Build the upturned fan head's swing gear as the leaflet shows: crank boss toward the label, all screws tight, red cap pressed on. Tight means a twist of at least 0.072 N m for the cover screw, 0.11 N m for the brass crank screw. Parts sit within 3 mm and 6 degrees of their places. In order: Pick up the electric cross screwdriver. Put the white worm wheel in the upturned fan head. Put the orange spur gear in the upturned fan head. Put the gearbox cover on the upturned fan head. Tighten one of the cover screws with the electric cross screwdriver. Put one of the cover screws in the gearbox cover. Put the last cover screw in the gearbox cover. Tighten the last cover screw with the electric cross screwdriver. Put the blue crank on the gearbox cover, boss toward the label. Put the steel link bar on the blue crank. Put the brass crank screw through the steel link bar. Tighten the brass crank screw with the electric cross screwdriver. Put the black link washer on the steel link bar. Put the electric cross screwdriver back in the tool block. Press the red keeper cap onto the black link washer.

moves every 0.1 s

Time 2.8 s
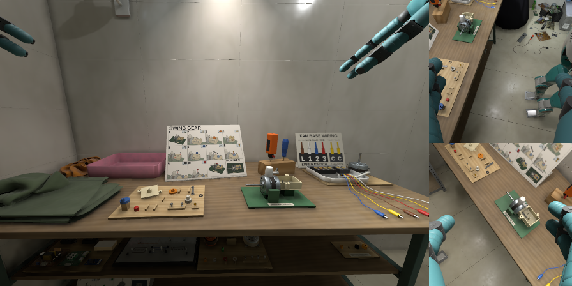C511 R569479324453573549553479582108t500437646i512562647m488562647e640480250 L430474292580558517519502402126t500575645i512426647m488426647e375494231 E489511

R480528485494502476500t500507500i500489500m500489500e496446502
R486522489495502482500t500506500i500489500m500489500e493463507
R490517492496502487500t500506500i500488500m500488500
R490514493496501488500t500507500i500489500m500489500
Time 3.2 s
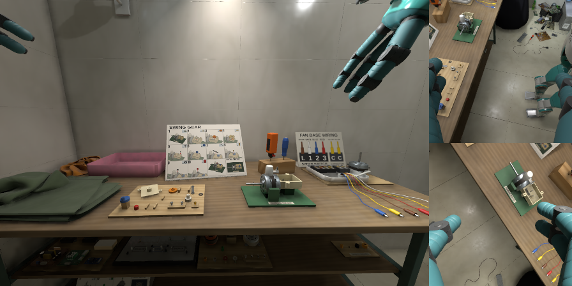C511 R564488319476586544549471582086t500445646i512548647m488548647e637462253 L430473292580558517519502402126t500575645i512426647m488426647e375493231 E489511

R489516492496501488500t500507500i500489500m500489500
R488517492496501487500t500508500i500495500m500495500
R487517492495501486500t500509500i500495500m500495500
R488515493495501488500t500509500
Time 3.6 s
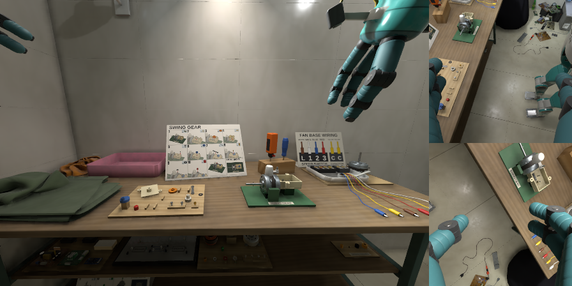C511 R559496316494592538544468584068t500455646i512540647m488540647e630468268 L430473292580558517519502402126t500575645i512426647m488426647e375493231 E489511

R494508497497501493500t500499500i500498500m500498500
R499502499t500509499i500490499m500490499
Rt500504500i500499500m500499500
Rt500512499i500493499m500493499
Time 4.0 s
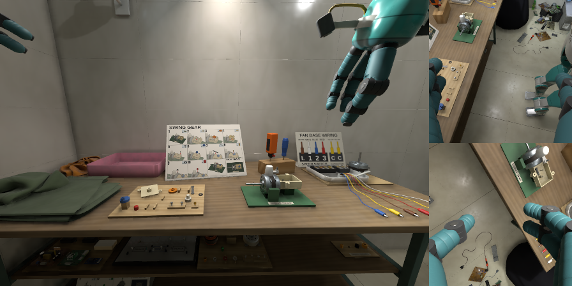C511 R558497315498593537543468584057t500461646i512535647m488535647e626469273 L430473292580558517519502402126t500575645i512426647m488426647e375493231 E489511

Rt500501500i500504500m500504500 B501499500
Rt500498500 B504497500
Rt500496500 B508493500
B513488500
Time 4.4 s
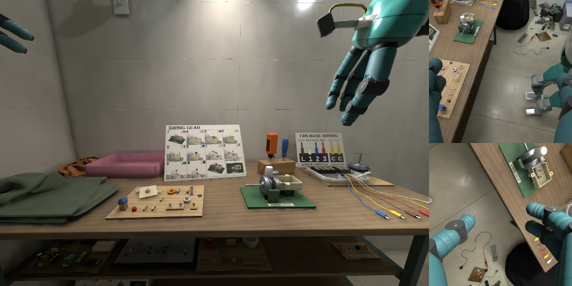C511 R558497315498593537543467584059t500462645i512537646m488537646e626470273 L430473292580558517519502402126t500575645i512426647m488426647e375494232 E489511

B517483500
B522478500
B526475500
B530472500
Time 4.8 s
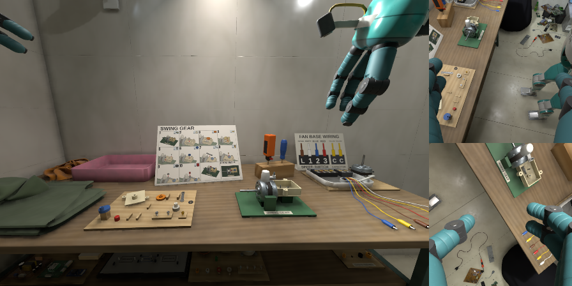C510 R557497314498593537544468584060t500461645i512538646m488538646e625469271 L429473292580558517519502402126t500575645i512426647m488426647e374493231 E489511

B532469501
R500500501 B535466501
B537465500
B538464500
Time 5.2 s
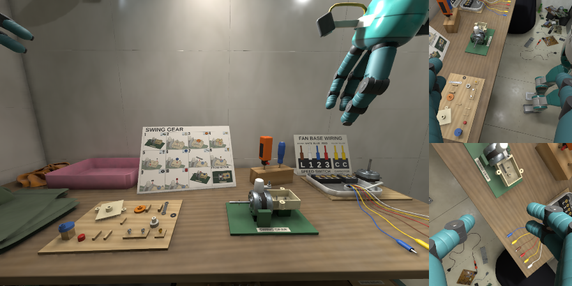C511 R556494314498593537545468583060t500461645i512538646m488538646e622466268 L428470293580558516518502402126t500575645i512426647m488426647e370490231 E489511

B539463500
B539462500
B539462500
B538464501
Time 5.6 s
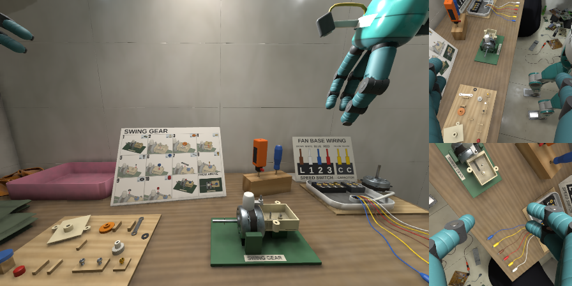C511 R560498318497593537543468584060t500461645i512538646m488538646e626470274 L432474294580558518520502402126t500575645i512426647m488426647e376494230 E489511

B537465501
B534467500
B531470500
B528473500
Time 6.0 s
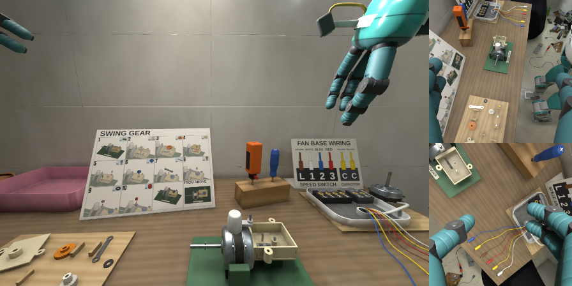C511 R558494317498593537544468584060t500461645i512538646m488538646e625467272 L430470294580558517519502402126t500575645i512426647m488426647e374491231 E489511

B525476500
B521480500
B517484500
L499500499 B512489500
